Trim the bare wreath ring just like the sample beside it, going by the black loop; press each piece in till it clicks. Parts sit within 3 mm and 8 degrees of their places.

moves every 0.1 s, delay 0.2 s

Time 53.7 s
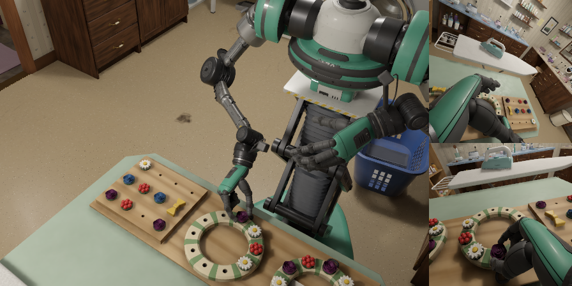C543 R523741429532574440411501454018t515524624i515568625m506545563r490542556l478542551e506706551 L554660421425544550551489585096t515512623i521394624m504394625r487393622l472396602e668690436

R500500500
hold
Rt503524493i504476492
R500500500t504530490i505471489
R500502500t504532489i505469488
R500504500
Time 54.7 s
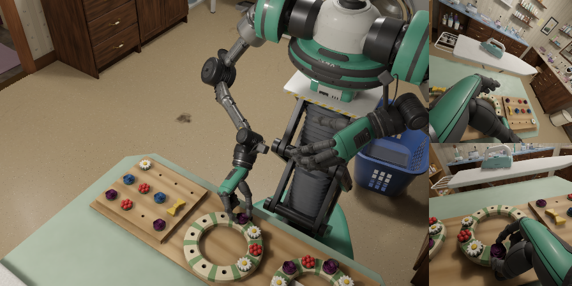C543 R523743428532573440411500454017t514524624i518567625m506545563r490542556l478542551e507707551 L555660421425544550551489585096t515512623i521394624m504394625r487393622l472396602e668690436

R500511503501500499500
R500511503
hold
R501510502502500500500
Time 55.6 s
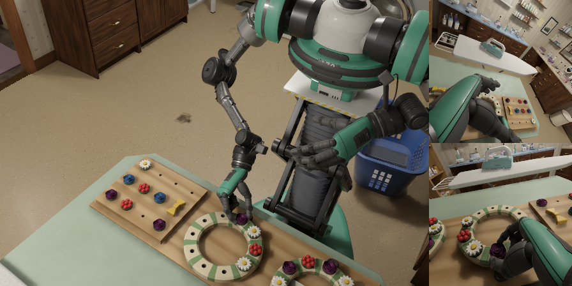C543 R523744428532572439412500453017t519524624i518568625m506545563r490542556l478542551e507707552 L555660421425544550551489585096t515512623i521394624m504394625r487393622l472396602e668690436

R500500501t498498500i499501500
R500496501t499498500i500501500
R500494501t499494500i500504500m500499502r500499501l500499501e496497499
R500492500t498491500i499509499m500499505r500497503l500500503e495496499
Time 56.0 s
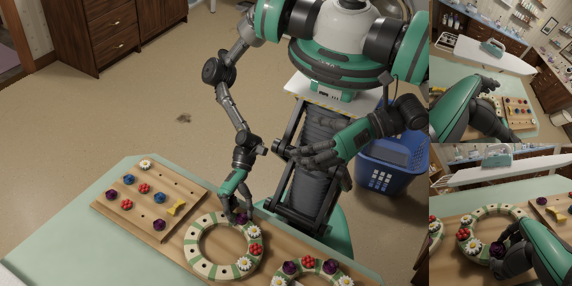C543 R523744429532573440411501454021t518522624i516571626m506545563r490542556l478542551e507707552 L554660421425544550551489585096t515512623i521394624m504394625r487393622l472396602e668690436

R499488500t498493500m500500506r500498506l500499504
R494482502500501500500i499505500m500500506l501497504
R485478504t498499500m500500506l501498505
R470483508500503500500m500499505r500500502
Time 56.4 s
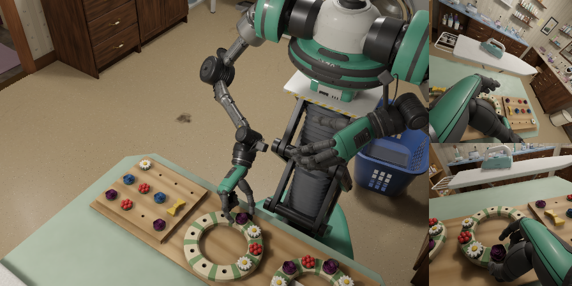C543 R523741429532573440411501454032t517514624i516579625m506544568r490540560l478541554e506706551 L554660421425544550551489585096t515512623i521394624m504394625r487393622l472396602e668690436

R457491511499504500500r500500502
R450497513499504499500r500500502l500500502e480481518
R448499513499504499500m500500501r500500502e480478517
R447499513500504500500r500500502
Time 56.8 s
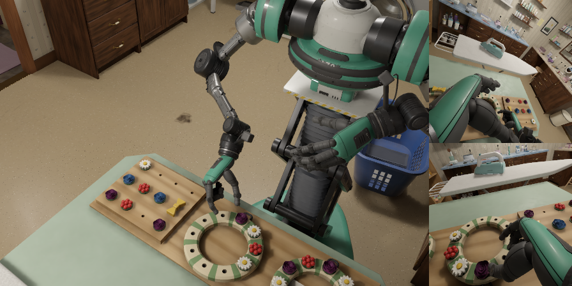C543 R509735432529573438409501458033t515514624i515580626m506544574r490540563l478539558e501702555 L555660421425544550551489585096t515512623i521394624m504394625r487393622l472396602e668690436

R448499514500504500500r500500502
R449500514500504500500
R450500514499504500500
R449500513499504500500
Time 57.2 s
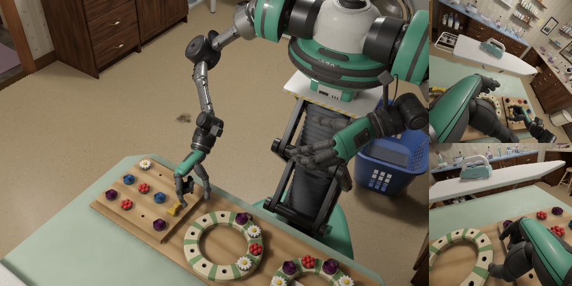C543 R488735438527573437407501462033t515514624i515580626m506544574r490540566l478539560e494693562 L554660421425544550551489585096t515512623i521394624m504394625r487393622l472396602e668690436

R448500514500504500500e488482507
R448500513500504500500e488482505
R449500513499504500500e490484503
R449499513499504500500
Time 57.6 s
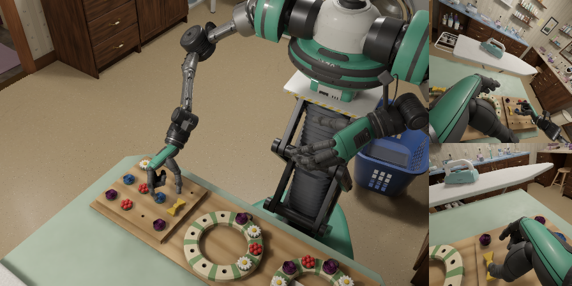C543 R468735443524572435406501467033t515514624i515580626m506544574r490540566l478539560e489687566 L554660421425544550551489585096t515512623i521394624m504394625r487393622l472396602e668690436

R449499514500505500500
R449499514500505500500
R450500513500504500500
R455501512499504500500
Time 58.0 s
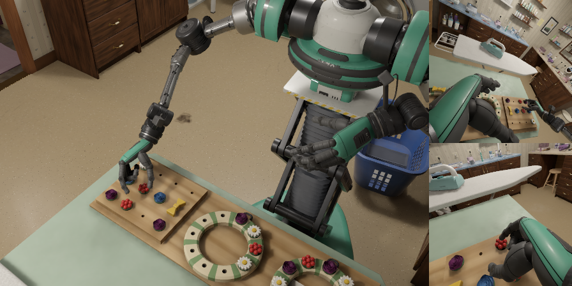C543 R447735449520572433404502473033t515514624i515580626m506544574r490540566l478539560e486680566 L554660421425544550551489585096t515512623i521394624m504394625r487393622l472396602e668690436

R462503510
R475507507500503500500
R485507503
R495507501
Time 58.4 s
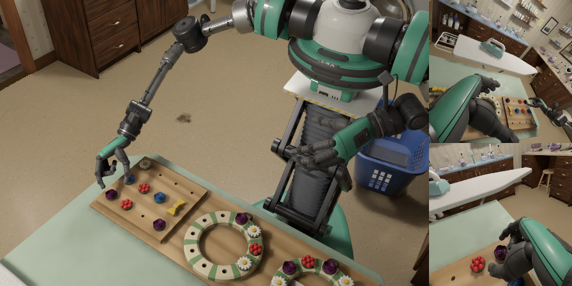C543 R430737453518571432403502477033t515514624i515580626m506544574r490540566l478539560e483677564 L554660421425544550551489585096t515512623i521394624m504394625r487393622l472396602e668690436

hold
hold
hold
R502508496t500505501i500495500
R503516492500500501500
